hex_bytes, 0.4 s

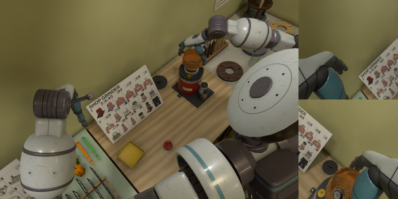R 168 904 835, 7 100 -7, -79 10 61, 119, tips 22 -20 149, 30 136 150, 6 136 151. L -342 699 411, 0 100 0, 45 0 -89, 119, tips 21 14 152, 30 -130 154, 6 -130 154. Base. Camera 1208, -7 85 53, 100 9 0

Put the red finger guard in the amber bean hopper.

8017D666E800800800000800800800800800800800800800800800800800800800000800800800800800800800800800800800800
